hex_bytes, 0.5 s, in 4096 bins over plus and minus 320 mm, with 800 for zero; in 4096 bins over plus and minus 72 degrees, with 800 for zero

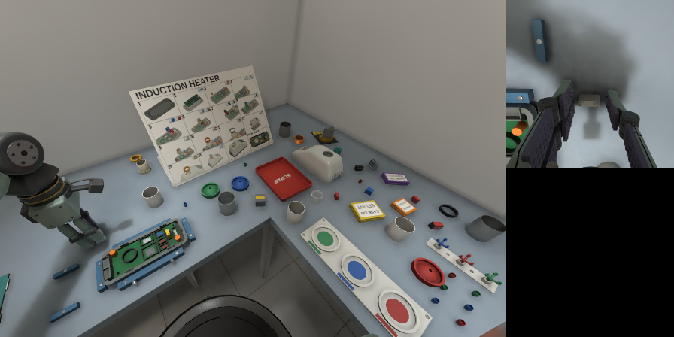R -399 435 235, 0 100 -1, -57 0 82, 38. Base. Camera 468, 0 68 73, 100 0 0

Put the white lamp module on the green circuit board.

80080080380180080FD11800800800
